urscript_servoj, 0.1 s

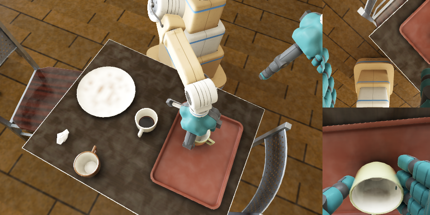R joints 43 22 49 -153 86 48, 668 -344 822, 12 10 -99, -64 77 0, 72, tips 0 -50 180, 43 48 184, 14 48 184, -14 48 184, -43 48 184. L joints 70 -10 53 7 -117 119, 627 -37 1056, 0 0 -100, 0 -100 0, 156, tips 0 97 180, 43 -93 183, 14 -93 183, -14 -93 183, -43 -93 183. Torso joints 571. Camera 879 -610 1656, -38 19 -90, 36 93 5
servoj([0.7585, 0.3926, 0.8560, -2.6737, 1.4985, 0.8329]) # right
rq_move(138) # right
set_thumb([0.000, -0.050, 0.180]) # right
set_index([0.043, 0.048, 0.184]) # right
set_middle([0.014, 0.048, 0.184]) # right
set_ring([-0.014, 0.048, 0.184]) # right
set_little([-0.043, 0.048, 0.184]) # right
servoj([1.2265, -0.1683, 0.9296, 0.1272, -2.0473, 2.0745]) # left
rq_move(0) # left
set_thumb([0.000, 0.097, 0.180]) # left
set_index([0.043, -0.093, 0.183]) # left
set_middle([0.014, -0.093, 0.183]) # left
set_ring([-0.014, -0.093, 0.183]) # left
set_little([-0.043, -0.093, 0.183]) # left
set_torso([0.571])

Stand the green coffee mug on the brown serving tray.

servoj([0.7599, 0.3895, 0.8395, -2.6753, 1.4830, 0.8274]) # right
rq_move(162) # right
set_thumb([0.000, -0.034, 0.177]) # right
set_index([0.043, 0.039, 0.183]) # right
set_middle([0.014, 0.038, 0.183]) # right
set_ring([-0.014, 0.038, 0.182]) # right
set_little([-0.043, 0.039, 0.183]) # right
servoj([1.2261, -0.1687, 0.9305, 0.1269, -2.0475, 2.0746]) # left
